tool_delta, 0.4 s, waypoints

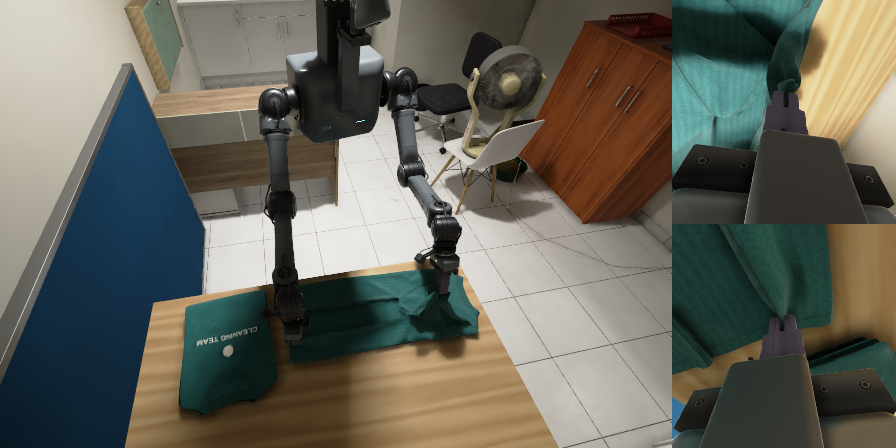R -117 1013 411, 0 100 -7, 1 -7 -100, 3. L 351 910 537, 9 88 -46, 17 -47 -87, 3. Base. Camera 1838, 1 75 67, 100 -1 0

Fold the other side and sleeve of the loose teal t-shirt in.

R495495501496501494501 L500463507509500500501 B500500500
